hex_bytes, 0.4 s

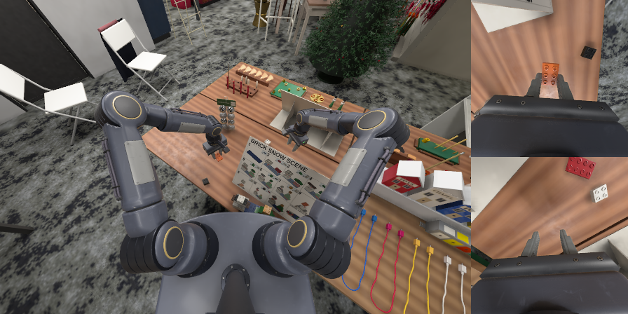R 318 722 519, 0 100 0, -38 0 93, 42. L -97 704 449, 0 100 1, -81 1 -59, 31. Base. Head 0 58. Camera 835, 0 85 53, 100 0 0

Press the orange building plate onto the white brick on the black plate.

8008008008008008009DCB33A7E7458087FEBADFF9800800800800800
